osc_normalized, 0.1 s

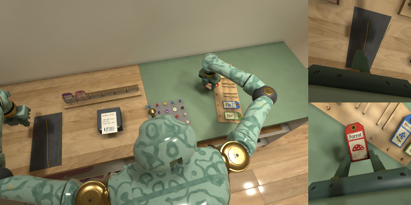R 548 -416 61, -7 -22 -97, -88 -45 16, 49. L 520 538 145, 0 0 -100, -5 -100 0, 0. Base. Camera 20 85 964, 48 -15 -86, -27 -96 2

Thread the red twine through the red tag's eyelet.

[-0.031, 0.116, 0.009, 0.075, 0.022, 0.232, 0.28, 0.001, -0.010, 0.017, -0.011, 0.006, 0.001, 1.00, 0.000, 0.000, 0.000]
